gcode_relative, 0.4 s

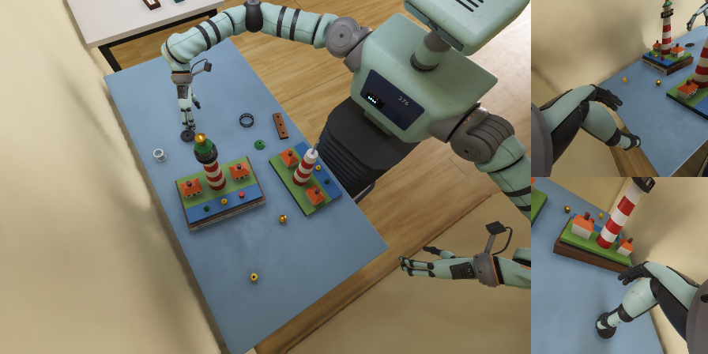R 576 -412 135, -9 11 -99, 75 66 0, 74, tips 12 -4 105, 18 83 105, 4 83 105. L 412 334 220, -12 -41 -90, -96 29 0, 60, tips 13 -3 104, 18 -76 106, 3 -75 105. Base. Camera 749 113 819, -29 -27 -92, -76 65 5

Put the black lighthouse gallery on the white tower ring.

T1 G91 G1 X38.6 Y-37.6 Z-60.4 A-4.5 B-4.2 C8.0 S77.8
T1 M100 (index) 0.0 1.2 0.0
T1 M100 (middle) 0.0 2.3 0.0
T2 G91 G1 X0.0 Y0.0 Z0.0 A0.0 B0.0 C0.0 S60.1
